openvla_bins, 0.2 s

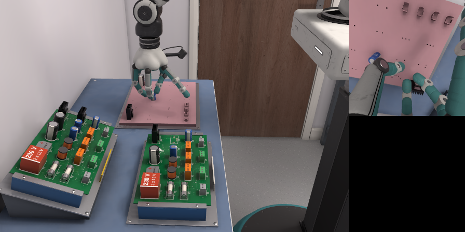R -71 -76 1011, 1 86 51, -68 38 -63, 24, tips 0 -20 147, 113 -37 129, 12 16 146, -12 16 146, -112 -36 130. Base. Camera 516, -1 -86 -51

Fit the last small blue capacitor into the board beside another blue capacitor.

127 115 161 127 111 117 39 128 128 128 128 128 128 128 128 128 128 128 128 128 128 128 128 128 128
